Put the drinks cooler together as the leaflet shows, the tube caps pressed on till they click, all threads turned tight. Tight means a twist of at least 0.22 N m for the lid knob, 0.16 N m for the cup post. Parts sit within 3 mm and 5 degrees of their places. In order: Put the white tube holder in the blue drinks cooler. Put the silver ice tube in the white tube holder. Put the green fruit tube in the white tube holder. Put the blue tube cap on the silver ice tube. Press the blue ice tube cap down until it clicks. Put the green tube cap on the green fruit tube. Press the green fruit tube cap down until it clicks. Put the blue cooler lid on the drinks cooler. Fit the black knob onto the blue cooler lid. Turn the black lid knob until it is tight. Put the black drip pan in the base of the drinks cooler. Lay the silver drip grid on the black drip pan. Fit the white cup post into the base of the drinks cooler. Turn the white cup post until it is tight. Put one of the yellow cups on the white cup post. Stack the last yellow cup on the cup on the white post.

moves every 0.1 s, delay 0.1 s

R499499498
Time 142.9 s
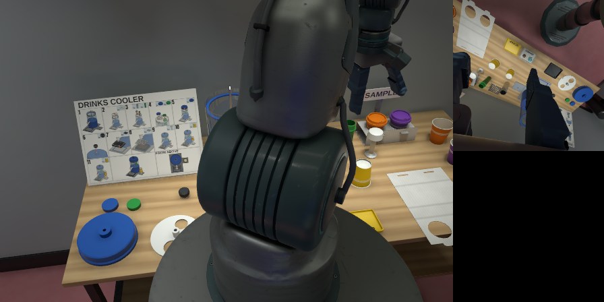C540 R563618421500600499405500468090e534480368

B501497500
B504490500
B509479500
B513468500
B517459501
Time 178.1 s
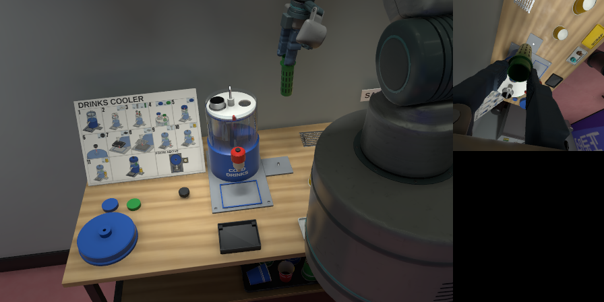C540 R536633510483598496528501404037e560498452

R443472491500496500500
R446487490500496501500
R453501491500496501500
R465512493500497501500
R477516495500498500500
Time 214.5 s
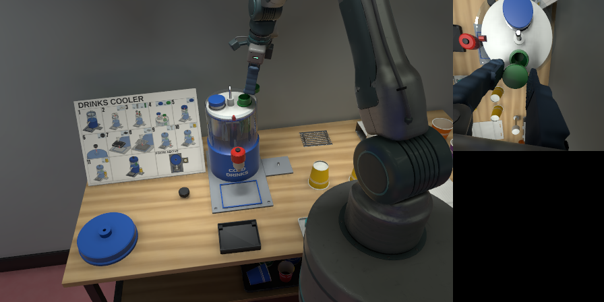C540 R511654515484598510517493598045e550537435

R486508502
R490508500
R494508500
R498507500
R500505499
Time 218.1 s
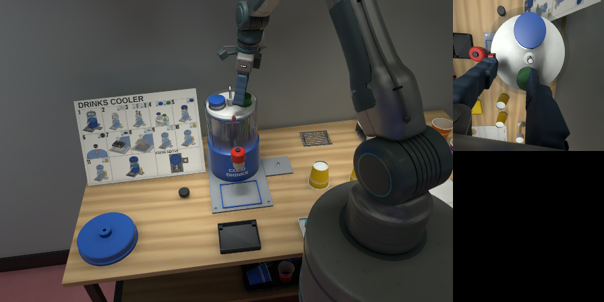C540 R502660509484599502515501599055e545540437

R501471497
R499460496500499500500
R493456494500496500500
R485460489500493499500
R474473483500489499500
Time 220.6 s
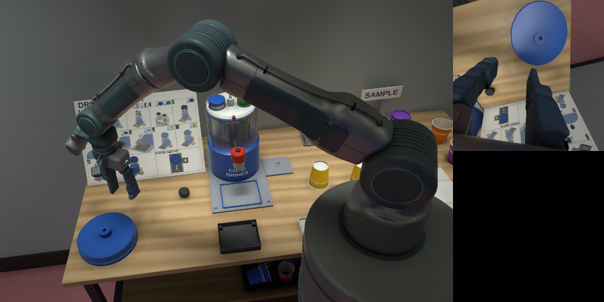C540 R406697444494600501408494538055e486577414

R463530471502485503500
R471523476502488503500
R479516483501491502500
R489507492501495502500
R496502497
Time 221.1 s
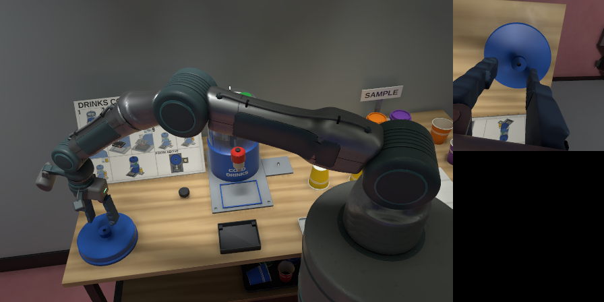C540 R391710431491600501402491516055e477597407

R500498499
hold
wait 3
R502498500
R503497500
hold
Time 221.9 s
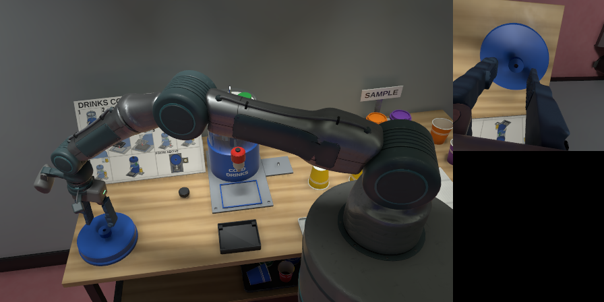C540 R390711431490599502402490516055e476598406

hold
hold
R503502500
R504505501
R505511502
R503515502
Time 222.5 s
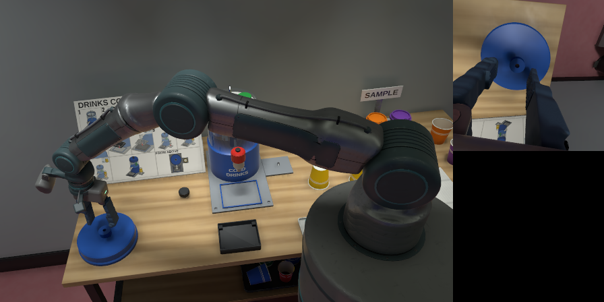C540 R391712431490600502402490516055e476598406

R502520501
R502522500500499500500
R502519499
R502513499500500500500
R503507499
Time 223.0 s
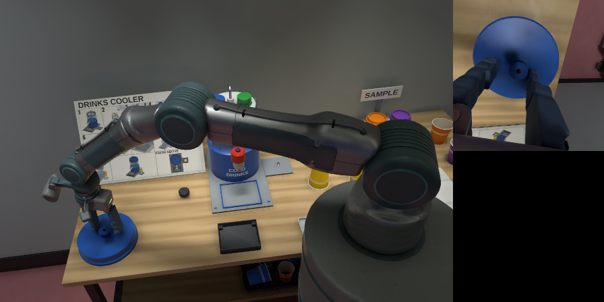C540 R392722432491600501402491515055e475606407

R505504498
hold
hold
hold
R501498500500500500460
R501498500500500500460
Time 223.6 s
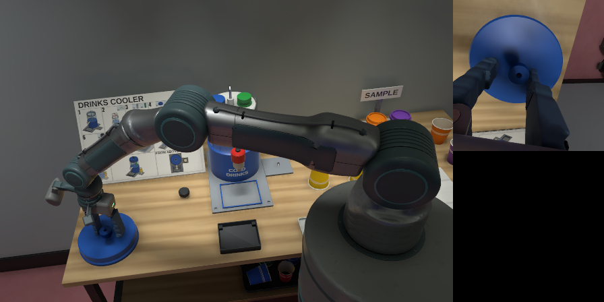C540 R392724432491600502402490515055e475607407

R502498500500500500460
hold
R501498499500500500460
hold
hold
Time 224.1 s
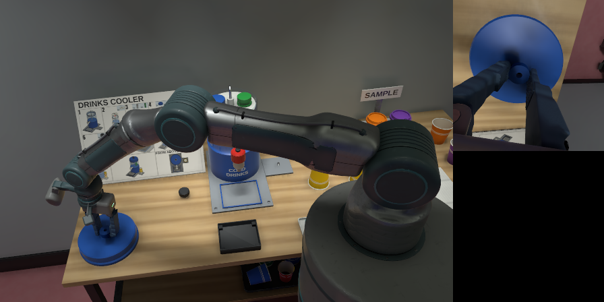C540 R392725432491600501402491515034e475608407

hold
hold
hold
R502482500
R504466502500498501500
R510450509500492501500
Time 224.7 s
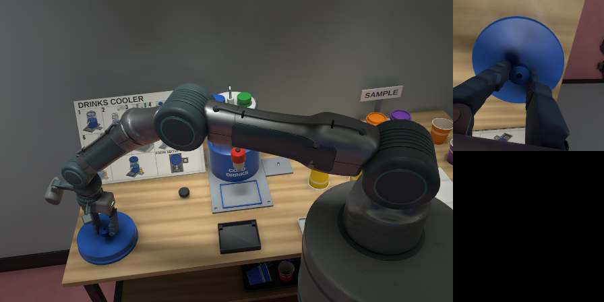C540 R392721432491600501402491515033e475606407

R518446517499485499500
R525445527499479498500
R530449533499474498500
R534452535499471499500
R536453535499471499500
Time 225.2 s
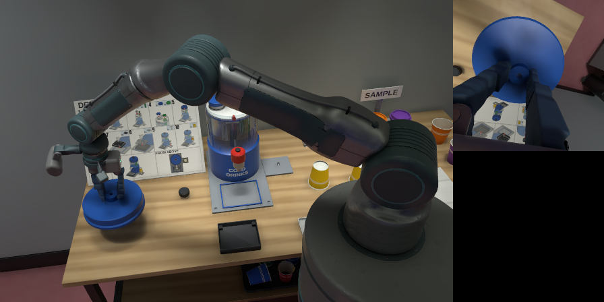C540 R403696444492600497402491482033e483584413

R537453536500471498500
R537454536500470498500
R537455536500470499500
R538455536500470499500
R540455536500470499500
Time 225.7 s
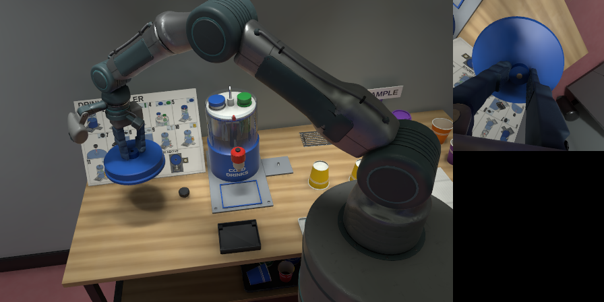C540 R420674462495600493424492436033e496567422

R541456536500469499500
R541458536500469499500
R542460536500469499500
R544463537501469499500
R546465538501469500500
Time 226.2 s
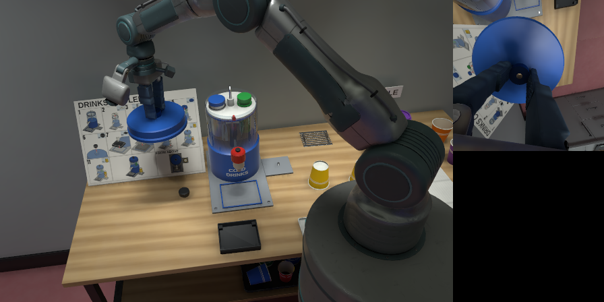C540 R440653481499600491469492405033e508557428

R548468538500469500500
R549473537499470500500
R546478534500472500500
R541483529500476500500
R533488522500481500500
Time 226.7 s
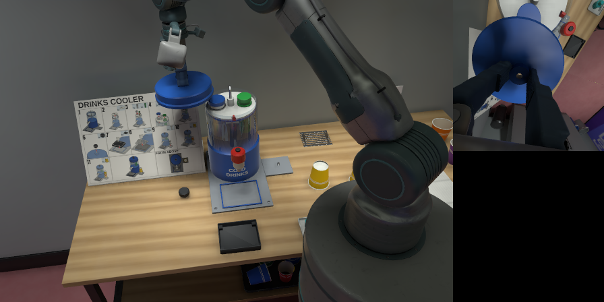C540 R462640500502600491520491402033e521551435

R525492516500486500500
R514495509500492500500
hold
hold
hold
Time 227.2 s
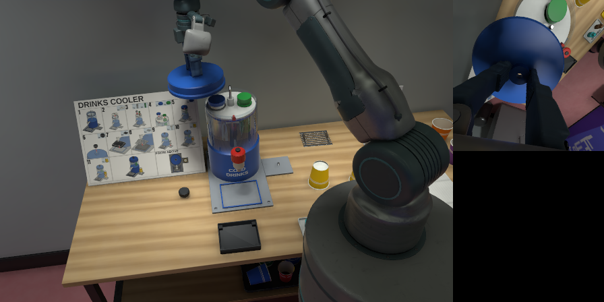C540 R470638506503600491536490407033e525551438

hold
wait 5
R511502499
R521505498501500500500
R533507497501500501500
R540507496502500501500
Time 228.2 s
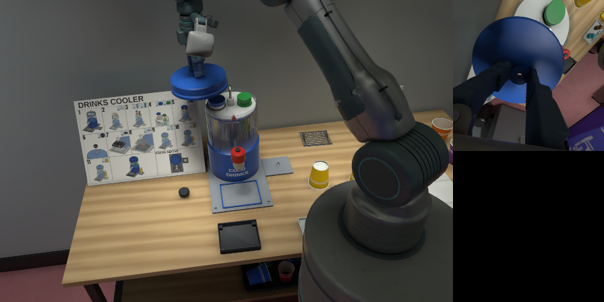C540 R474639506503600491536491407033e527549438

R542507497
R539507497501500500500
R531507498501500500500
R524508498
R515507498
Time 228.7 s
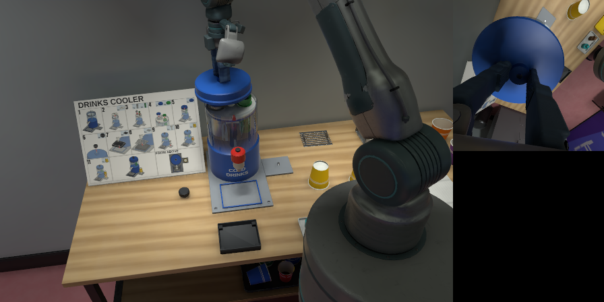C540 R493644505502600494536494407033e538540434

R508507499500500500500
R503506499
R501506499
R501507499
R501508499
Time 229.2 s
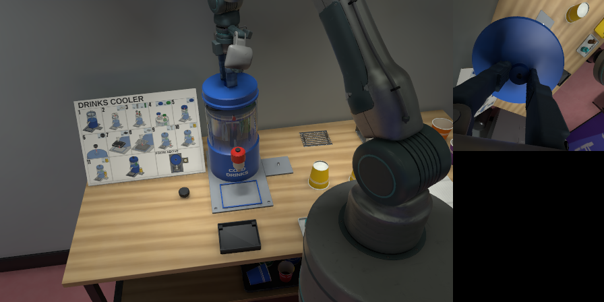C540 R496648505502600494536494407033e538541435

R501507500
R500504501
R500501500
R500500499
R501499498
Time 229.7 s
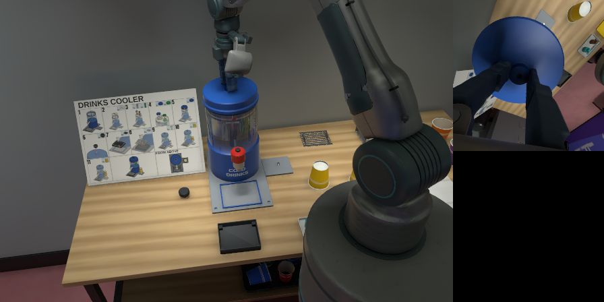C540 R496652505502600493536493407033e537542436

hold
R502500499
R502500500
R502501500
R500502499
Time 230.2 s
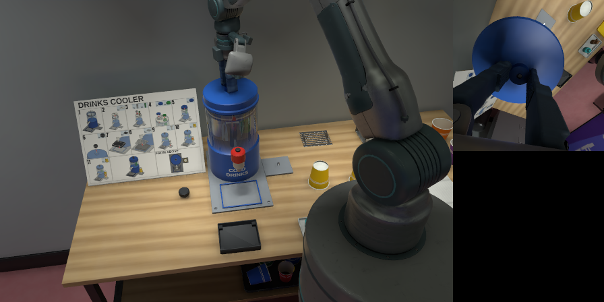C540 R496652505502600494536493407033e538542436

R500505499
R500506499
R501505499
R501503499
hold
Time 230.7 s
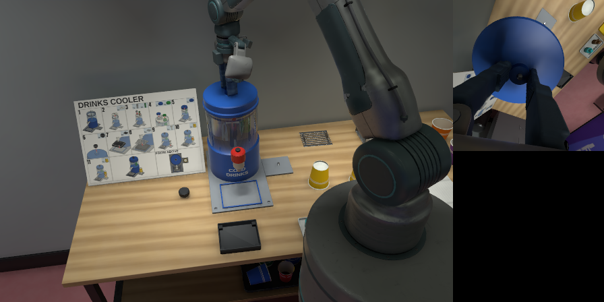C540 R496655505502600494536494407033e537543437

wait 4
R500499499
hold
hold
R500500499500500500514
hold
hold
hold
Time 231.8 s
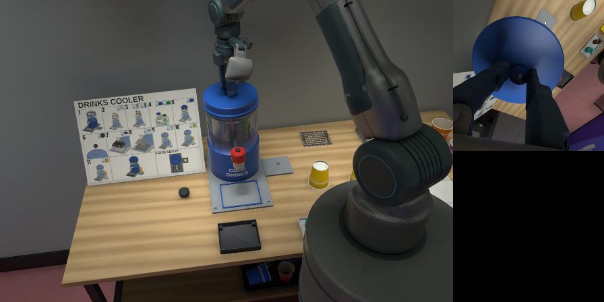C540 R496656505502600494536494407042e537543437

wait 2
R501498499
R502497497
R502488497
R502475497
R497468495500499500500
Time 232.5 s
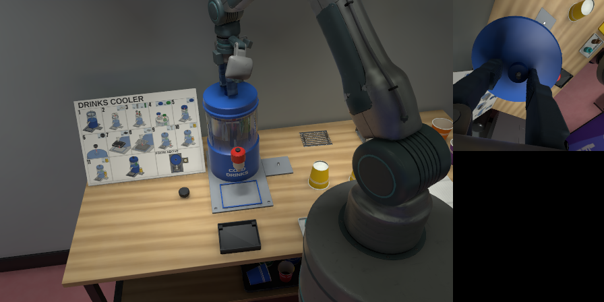C540 R496654504502600494536494407047e537542436

R490470489500497500500
R477481480500494500507
R463492470501490500500
R454508464501487500500
R451522464501485500500
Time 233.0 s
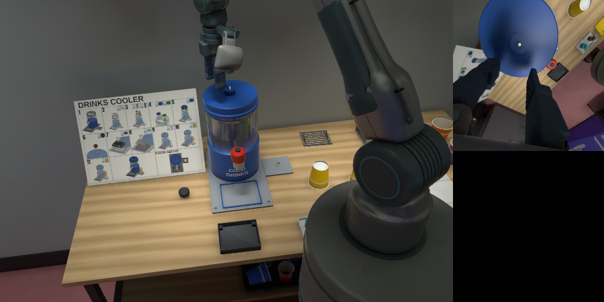C540 R485644495502600495546495411054e536538429

R455536469501484500500
R461546474501484501500
R468553479501484501500
R474558482501484501500
R480562485501485501500
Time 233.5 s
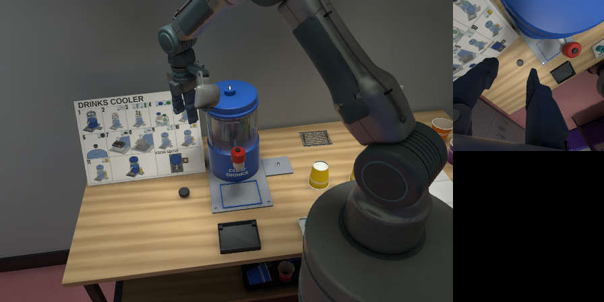C540 R465666481504600498568496427054e521545427

R485564486501486502500
R489565488501486502500
R491566489501487502500
R493564491501487502500
R496559492501488502500
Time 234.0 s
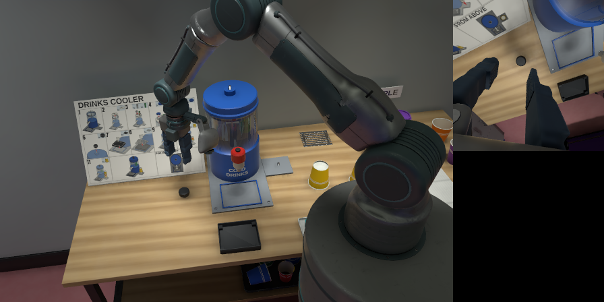C540 R457699475503600500584498446054e507562432

R499549494500490502500
R500537495500492502500
R500523497500495502500
R501510498
R501502499
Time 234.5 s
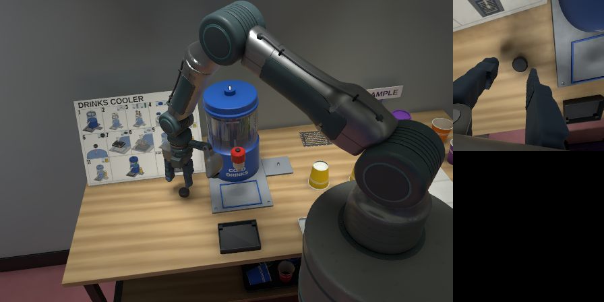C540 R456720472500600500591500459054e500577436

R501499500501500500500
hold
hold
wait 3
R501497500
hold
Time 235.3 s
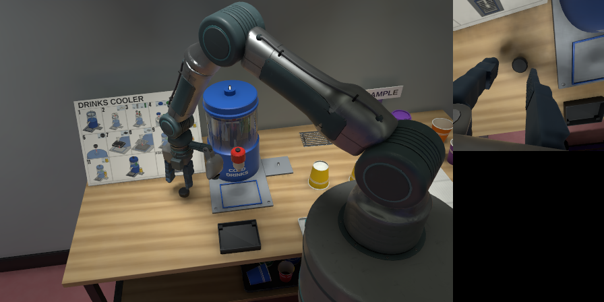C540 R456720472500600500591500459054e499577437

hold
hold
R501507499
R501516500499499501500
R502524500
R502526500
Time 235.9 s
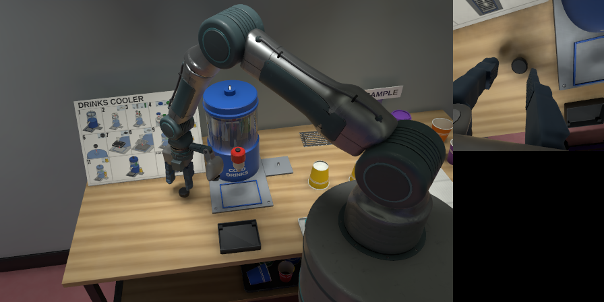C540 R456723472500600500591500460054e499580437

R501522499
R500515499
R499507500
R498503501
hold
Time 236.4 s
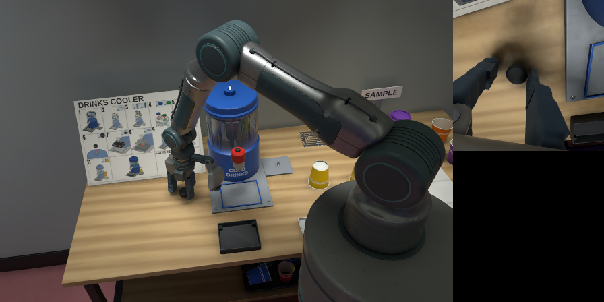C540 R456733472500600499592500460054e497588439

hold
hold
R501498500500500500460
R501498500500500500460
R501499500500500500460
R501499499500500500460
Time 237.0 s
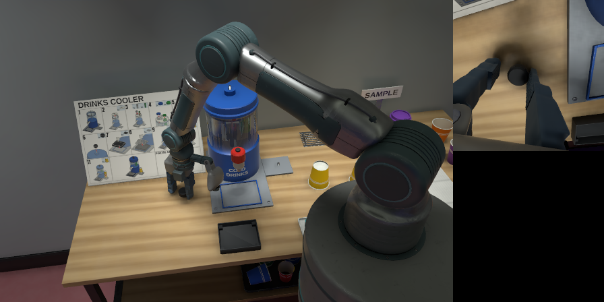C540 R455733473500600499592500460042e496589439

R501499499500500500490
R501499499500500500490
R501499499501500500490
hold
R501499499500500500500
hold
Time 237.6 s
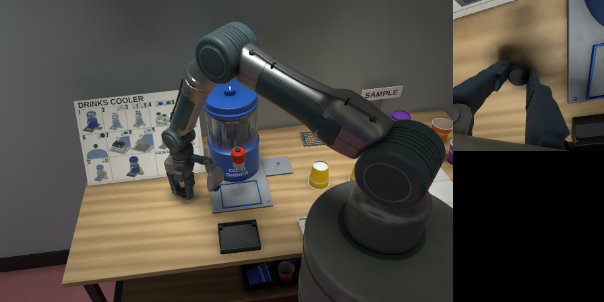C540 R455733473500600500592500460035e496589439

hold
hold
hold
R501481500
R501462500
R500442500500499500500
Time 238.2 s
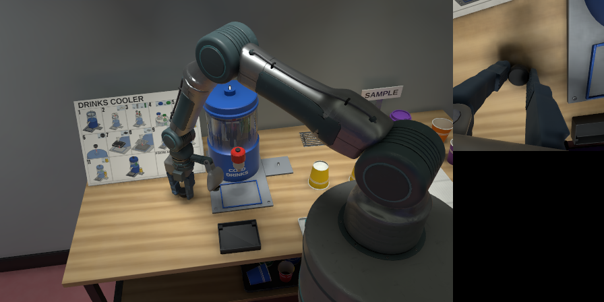C540 R455732473500600500592500460035e497587439

R501435499500498499500
R502430501500496499500
R506430502500494499500
R511431504500492499500
R514432506500490500500
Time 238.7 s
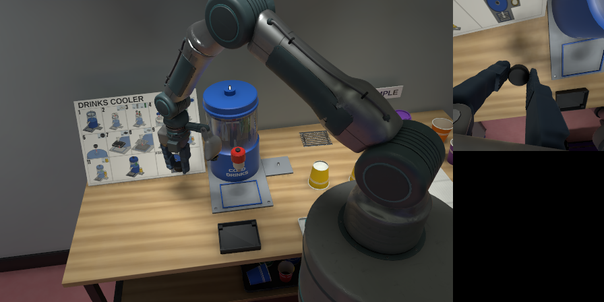C540 R456700473500600500594500465035e505564432

R519434509500488500500
R523435511499487500500
R526437513499487500500
R528438515500487500500
R533442519500487500500
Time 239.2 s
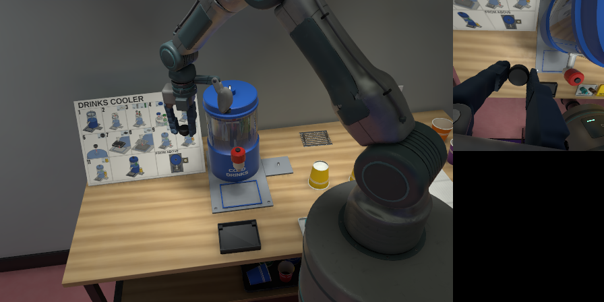C540 R465668478500600500599500485035e521545426

R538448524500486499500
R544459531500486500500
R548470536500487500500
R549483537500488500500
R545491536501490499500
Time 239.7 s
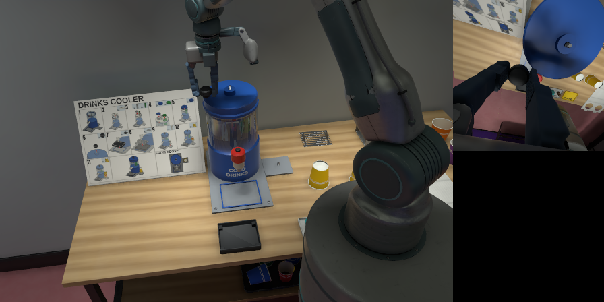C540 R484644492499600499600501509035e536535425

R536498529501492499500
R526501521501494499500
R514501511
hold
hold
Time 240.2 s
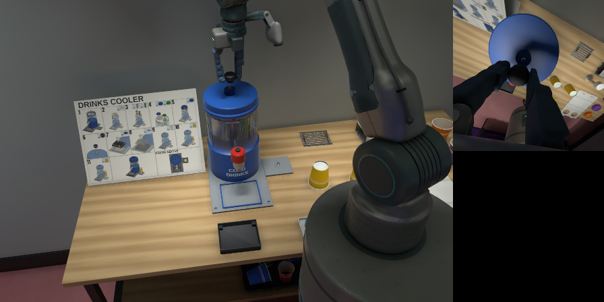C540 R500643506500600499598501522035e542536431

R500499499
hold
hold
hold
hold
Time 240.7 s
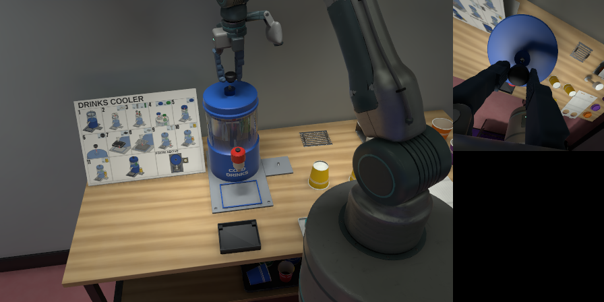C540 R500643506500600500598500521035e542537431

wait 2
R500502502
R499505504
R499508507
R499507507
R499507505
R500507502
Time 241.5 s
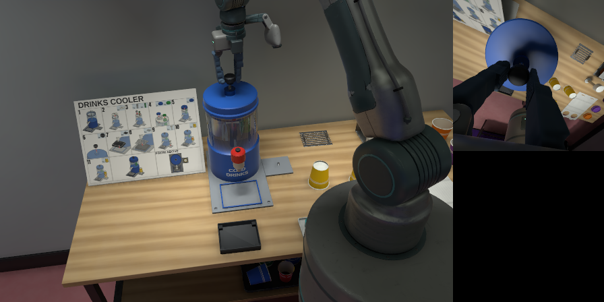C540 R499646509500600499598500521035e541539434

R500508500
R501507499
R501506499
R501503499
R501501499
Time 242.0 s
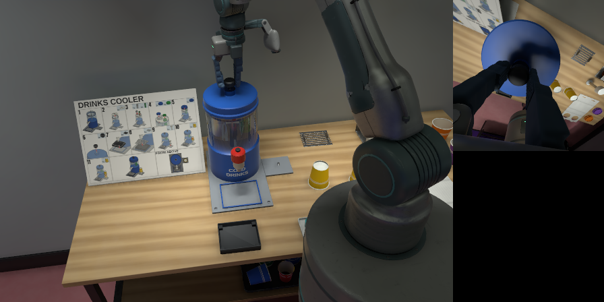C540 R499650509500600500598500521035e540541435

hold
hold
R501500495500524500500
R500500492500547500500
R499500490500560500500
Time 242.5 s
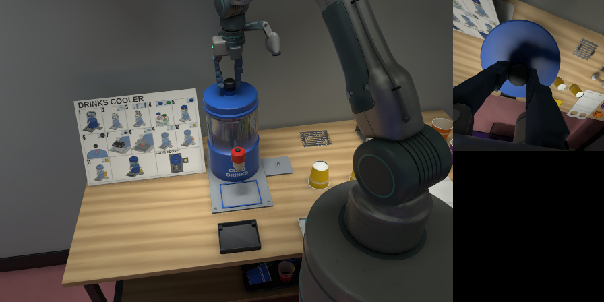C540 R499651508500600500600500501035e540540435

R497500490499561501500
R496500491499561501500
R494500492499561501500
R493500494500561501500
R492500495500562502500
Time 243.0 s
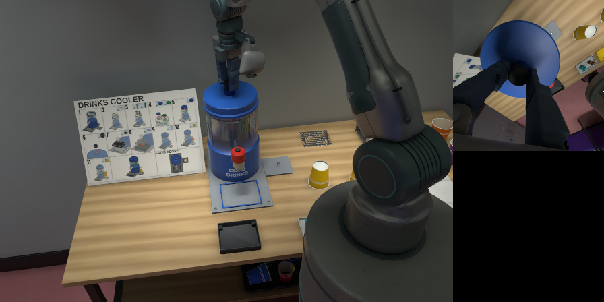C540 R497651505501600500550500414035e539539433

R492500497500561502500
R492500499500561502500
R493500501500561501500
R493500503500562501500
R494500504500562501500
